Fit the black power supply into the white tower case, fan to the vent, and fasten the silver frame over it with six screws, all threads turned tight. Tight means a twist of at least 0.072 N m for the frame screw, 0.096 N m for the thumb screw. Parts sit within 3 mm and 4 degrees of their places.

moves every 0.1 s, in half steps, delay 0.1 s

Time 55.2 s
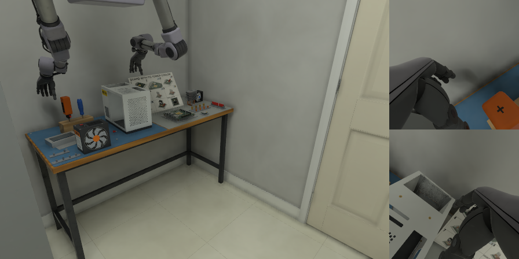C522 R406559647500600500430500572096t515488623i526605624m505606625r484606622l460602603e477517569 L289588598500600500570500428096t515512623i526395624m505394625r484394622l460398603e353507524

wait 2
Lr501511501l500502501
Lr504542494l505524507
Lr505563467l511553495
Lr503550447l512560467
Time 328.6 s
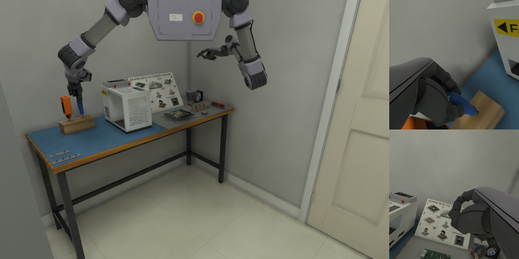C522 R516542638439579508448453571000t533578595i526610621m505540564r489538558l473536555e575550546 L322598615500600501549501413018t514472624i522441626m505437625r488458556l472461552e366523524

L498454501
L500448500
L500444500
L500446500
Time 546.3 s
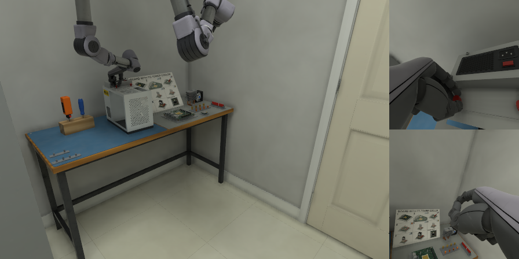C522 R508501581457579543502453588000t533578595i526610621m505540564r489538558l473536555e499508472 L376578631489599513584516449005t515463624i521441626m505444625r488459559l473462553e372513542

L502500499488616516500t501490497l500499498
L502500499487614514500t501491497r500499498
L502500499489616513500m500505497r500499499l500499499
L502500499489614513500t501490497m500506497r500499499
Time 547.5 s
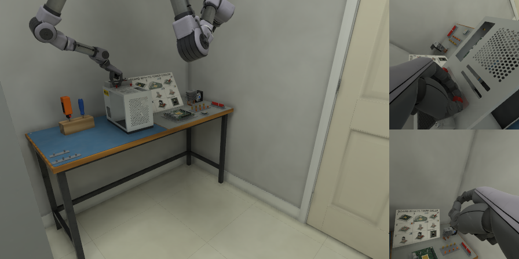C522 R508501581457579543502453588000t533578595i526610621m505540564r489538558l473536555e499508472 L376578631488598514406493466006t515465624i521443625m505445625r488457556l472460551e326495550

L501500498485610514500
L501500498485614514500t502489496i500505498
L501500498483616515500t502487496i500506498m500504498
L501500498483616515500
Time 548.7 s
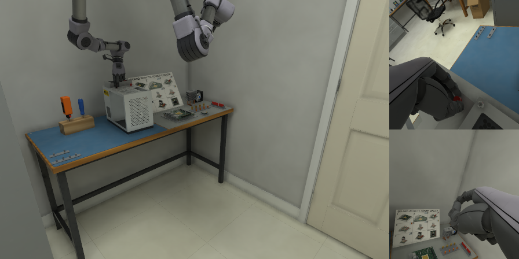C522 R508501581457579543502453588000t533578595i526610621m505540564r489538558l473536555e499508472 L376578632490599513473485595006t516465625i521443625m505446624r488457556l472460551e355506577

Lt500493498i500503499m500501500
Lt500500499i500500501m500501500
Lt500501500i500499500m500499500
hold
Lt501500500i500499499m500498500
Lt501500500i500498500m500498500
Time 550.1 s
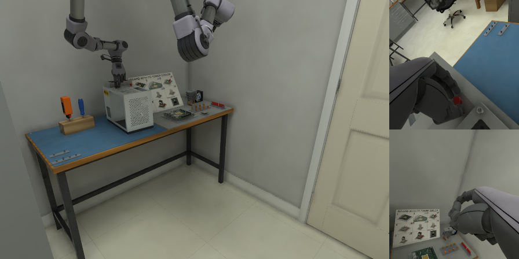C522 R508501581457579543502453588000t533578595i526610621m505540564r489538558l473536555e499508472 L376578631488598513445482582020t515471625i522436625m505436625r489460565l473462559e346503575

L499498498512390482500
L501498498512384482500
L501500498514384482500
L503500497514386482500
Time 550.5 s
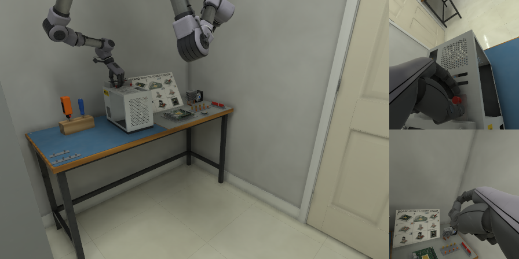C522 R508501581457579543502453588000t533578595i526610621m505540564r489538558l473536555e499508472 L376578631488598513402486516020t515471625i522436625m505436625r489460566l473462559e327495565

L502500499514388484500
L502500499514390484500
L504500499514398484500
L504500499515402486500
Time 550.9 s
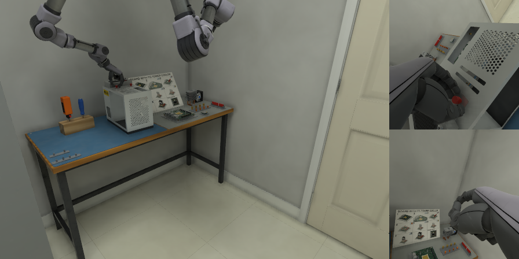C522 R508501581457579543502453588000t533578595i526610621m505540564r489538558l473536555e499508472 L376578631489599512423499436020t515471625i522436625m505436625r489460566l473462559e328496547

L504500499513406488500
L504500499513406488500
L504498499513408488500
L504500501513406488500
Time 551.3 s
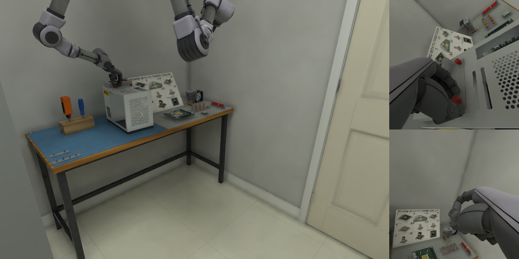C522 R508501581457579543502453588000t533578595i526610621m505540564r489538558l473536555e499508472 L376578631489599512479510403020t515471625i522436625m505436625r489460566l473462559e341503534

L503500503513396486500
L503500503515388486500
L501498504515384486500
L501500502513384486500m500498500
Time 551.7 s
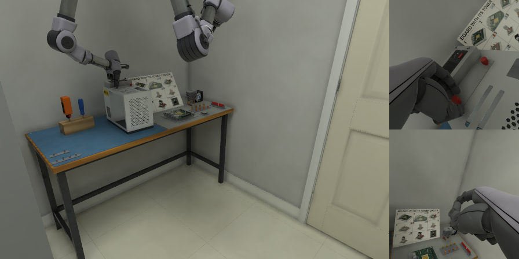C522 R508501581457579543502453588000t533578595i526610621m505540564r489538558l473536555e499508472 L377578631490599513555517418019t515471625i522436625m505438625r489460566l473462559e359510533

L499500502513384486500
L501498502511386487500
L501498502511382487500
L501498502511388487500
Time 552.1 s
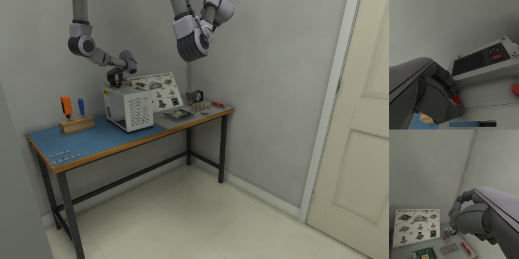C522 R508501581457579543502453588000t533578595i526610621m505540564r489538558l473536555e499508472 L376578632490599514598512486020t515471625i522436625m505436625r489460566l473462559e375514546

L500498500510400489500
L500498500506424492500
L500498500503458495500
hold
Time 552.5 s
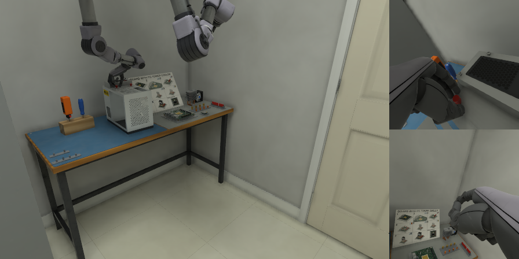C522 R508501581457579543502453588000t533578595i526610621m505540564r489538558l473536555e499508472 L376578632489598514595507529020t515471625i522436625m505436625r489460566l473462559e379514558

L499500498498498501500
hold
hold
L499502498t500496500i500503500m500502500
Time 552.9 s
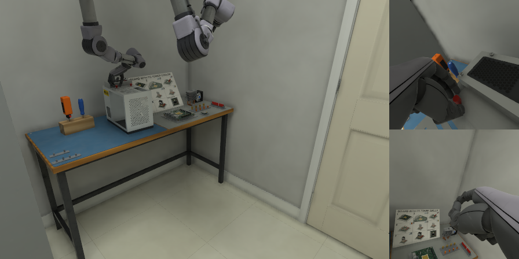C522 R508501581457579543502453588000t533578595i526610621m505540564r489538558l473536555e499508472 L376578632489598513595507529020t515471625i522436625m505436625r489460566l473462559e379514559

Lt500494500i500505500m500504500
Li500505500m500504500
Lt500495500i499505500m500505500
Lt500495500i500501500m500505500
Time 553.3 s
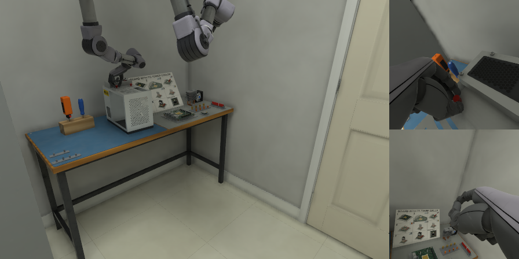C522 R508501581457579543502453588000t533578595i526610621m505540564r489538558l473536555e499508472 L376578632489598513595507529010t515465625i522440626m505440625r489460566l473462559e379514558

Lt500500499m500505500
L500500500t500500499m500505500
Lt500494498i500505498m500501499
Lt501489497i499507498m500501498r500500498l500500498
Lt501488497m500502498r500500497
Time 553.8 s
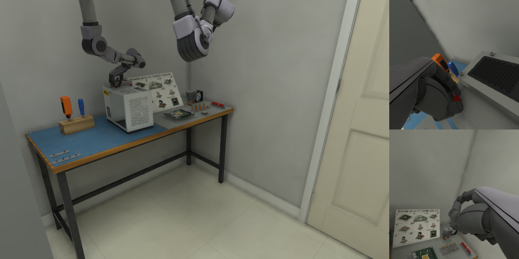C522 R508501581457579543502453588000t533578595i526610621m505540564r489538558l473536555e499508472 L376578632489598513595507529006t515464624i522441625m505444625r489460565l473462559e379514558

L500500500498512501500l500500497
L500500500495542505500i499507498r500500497
L500500500492572510500r500500497l500500498
L500500500491596513500t501489497i499508498m500504499l500500498
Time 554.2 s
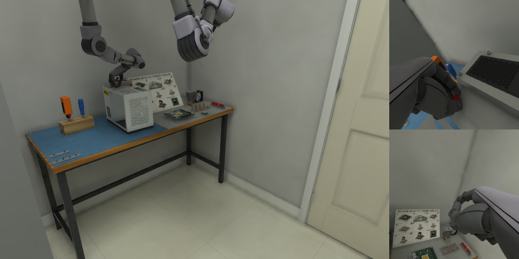C522 R508501581457579543502453588000t533578595i526610621m505540564r489538558l473536555e499508472 L376578631489599513599511503005t515463624i522440626m505444625r489460561l473462556e378514552

L500500500490608515500t502488496m500504498r500500497l500500498
L500500500490612515500t502487496i499509497m500505498l500499498
L502500499488616516500r500499497l500499498
L502500499487614514500m500505497l500499498
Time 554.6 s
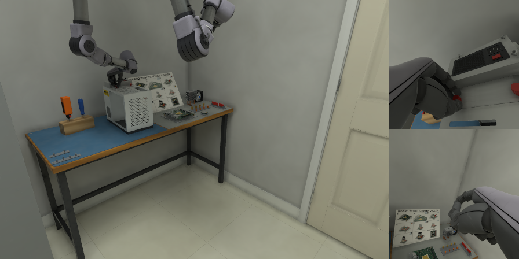C522 R508501581457579543502453588000t533578595i526610621m505540564r489538558l473536555e499508472 L376578631489599513577517439005t515462624i522441626m505444625r489460558l473462553e366512537

L502500499489616513500l500499498
L502500501489614513500m500506497r500499499
L502500501489612513500
L504500501489602513500
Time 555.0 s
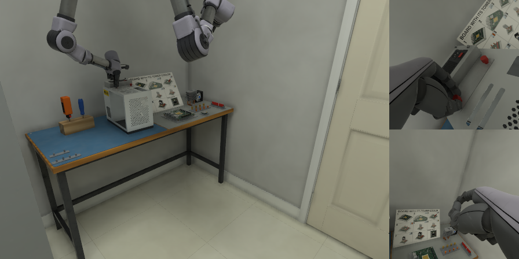C522 R508501581457579543502453588000t533578595i526610621m505540564r489538558l473536555e499508472 L376578631488599513497512401005t514462624i521441626m505443625r488458556l472461551e347505532

L504500499490596511500t503487496r500499499l500499500
L504500499490592511500
L502500499490590511500
L504500499489592511500
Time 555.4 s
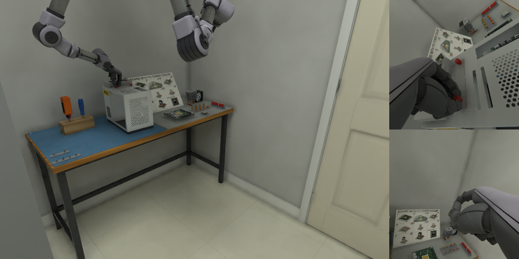C522 R508501581457579543502453588000t533578595i526610621m505540564r489538558l473536555e499508472 L376578631488598514442504419005t514463625i521442626m505444625r488457556l472460551e333499540

L504500499487600514500
L503500497487604514500t503488496i499506498m500504498
L503500497485608514500t503486495
L503500497483612515500t503485495m500504498
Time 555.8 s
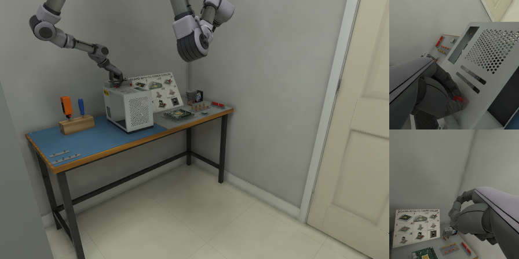C522 R508501581457579543502453588000t533578595i526610621m505540564r489538558l473536555e499508472 L376578631488598515403492476005t515464625i521442625m505445625r488457555l472460551e325493558

L501500498483616515500
L501500498485616514500m500503498
L501500496486614516500
L501500498486612516500
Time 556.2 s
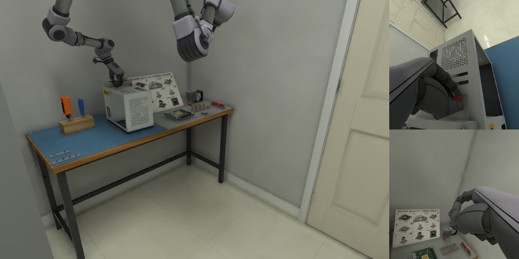C522 R508501581457579543502453588000t533578595i526610621m505540564r489538558l473536555e499508472 L376578632489598515418483554005t516464625i521442625m505446624r488457555l472460551e337500572

L501500498486602516500
L501500498489582513500
L501498496494546510500
hold
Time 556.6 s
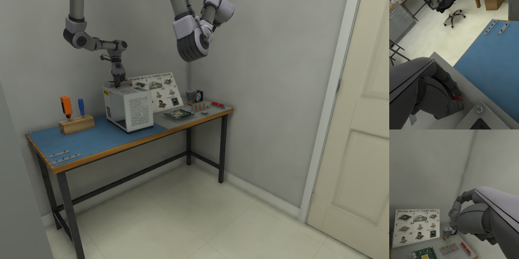C522 R508501581457579543502453588000t533578595i526610621m505540564r489538558l473536555e499508472 L376578632491599514469484594006t516465625i521442625m505446624r488457555l472460551e354506576

hold
Lt500485495m500501500
Lt500493498i500503499
L499500496499500502500t501500500i500499500m500500499
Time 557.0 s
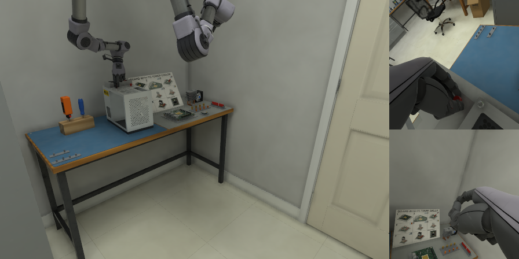C522 R508501581457579543502453588000t533578595i526610621m505540564r489538558l473536555e499508472 L376578632490599514473484595006t516465625i521442625m505446624r488457555l472460551e355506576

Lt500501500m500499500
Li500499500
L499500498t500500499i500499500m500498500
Lt500500499i500498500m500498500
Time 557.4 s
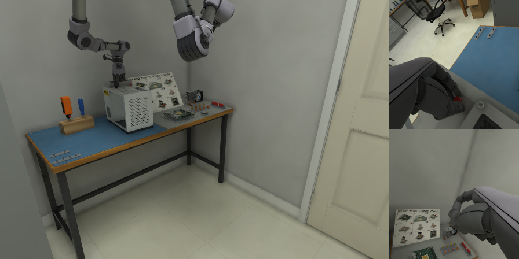C522 R508501581457579543502453588000t533578595i526610621m505540564r489538558l473536555e499508472 L376578631489599513473484595010t516468625i522441625m505444624r488457555l472460551e355506576

Lt500504499i500495500m500494500r500500501l500500501
Lt500505499m500494501r500501505l500501504
Lt499503499m500495501r500501506l501502505
Lt499500500m500497501r500501505l501502506
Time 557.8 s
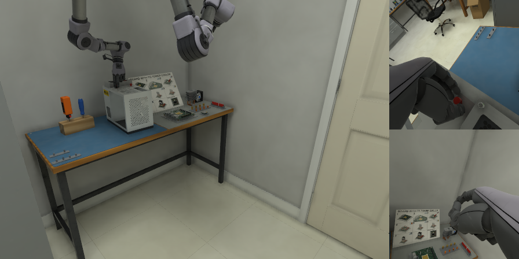C522 R508501581457579543502453588000t533578595i526610621m505540564r489538558l473536555e499508472 L376578631489599513473484595020t516472624i522436625m505438625r488458561l473462556e355506576

L500500500503480497500r500501505
L500502500507450494500r500501504
L498502499510420489500r500501503l500500501
L499500498510398485500l500500501
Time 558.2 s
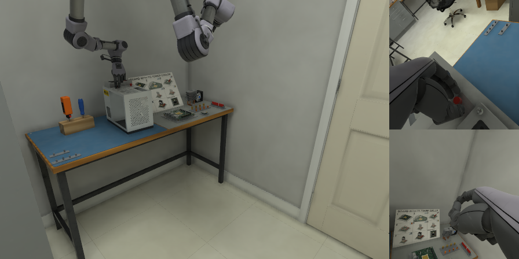C522 R508501581457579543502453588000t533578595i526610621m505540564r489538558l473536555e499508472 L376578631488598514444482581019t515471624i522436625m505437625r489460565l473462559e346503574

L499498498512390482500r500500501
L499500498512388482500r500500501
L501500498514386482500
L501500498514386482500
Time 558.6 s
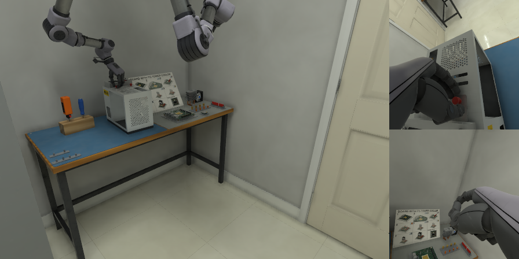C522 R508501581457579543502453588000t533578595i526610621m505540564r489538558l473536555e499508472 L376578631488598513401487505019t515471624i522436625m505437625r489460566l473462559e327495565

L502500499514390484500
L502500499514392484500
L504498499514398484500
L504498499513402486500
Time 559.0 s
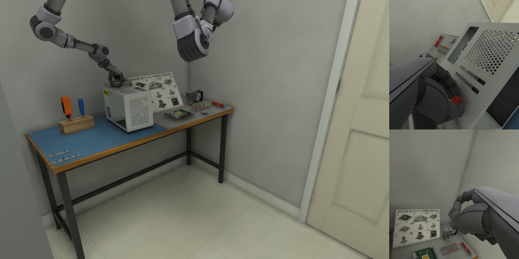C522 R508501581457579543502453588000t533578595i526610621m505540564r489538558l473536555e499508472 L376578631489599512418497443019t515471624i522436625m505437625r489460566l473462559e328496547

L504500499513406488500
L504500499513408488500
L504500499513410488500
L502500501513406488500
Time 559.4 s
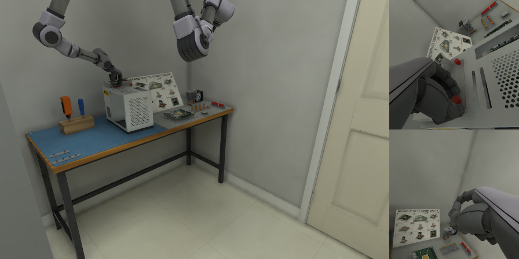C522 R508501581457579543502453588000t533578595i526610621m505540564r489538558l473536555e499508472 L376578631489599512470508405019t515471624i522436625m505437625r489460566l473462559e341503534

L503500503513398486500
L502500501513388486500
L503500503515384486500
L501500502513386486500
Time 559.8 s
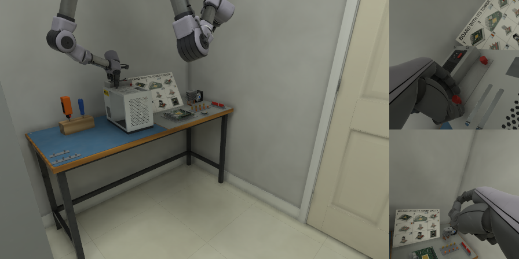C522 R508501581457579543502453588000t533578595i526610621m505540564r489538558l473536555e499508472 L377578631490599513553517417019t515471624i522436625m505437625r489460566l473462559e359509533

L499500502513384486500
L499498502513384486500m500499501
L501498502511386487500
L501500502511390487500
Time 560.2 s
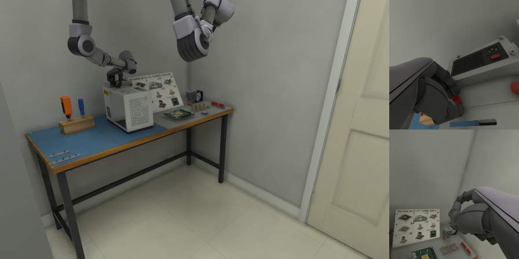C522 R508501581457579543502453588000t533578595i526610621m505540564r489538558l473536555e499508472 L376578631490598514598513483020t515471624i522436625m505436626r489460566l473462559e374514545

L501500502509402487500
L498498501504430493500
L500498500501464498500
L500500500
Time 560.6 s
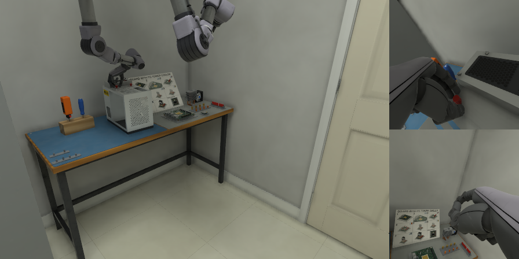C522 R508501581457579543502453588000t533578595i526610621m505540564r489538558l473536555e499508472 L376578632489598514597508524020t515471624i522436625m505436626r489460566l473462559e379514557

hold
hold
Lt500496500i500504500m500504500
Lt500495500i499505500m500506500
Lt500495500i499506500m500506500
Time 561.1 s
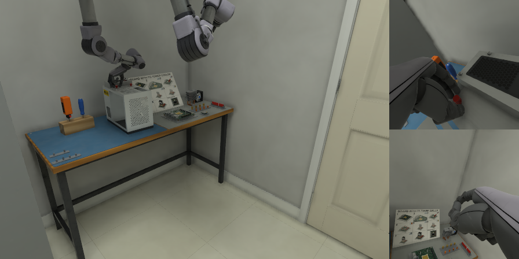C522 R508501581457579543502453588000t533578595i526610621m505540564r489538558l473536555e499508472 L376578632488598513597508524016t515469624i522438626m505438626r489460566l473462559e379514557

Lt500495500i499506500m500506500
Lt500495500i500501500m500506500
Lt500499500i500502499m500502499
Lt501495498i500505498m500503498r500500499
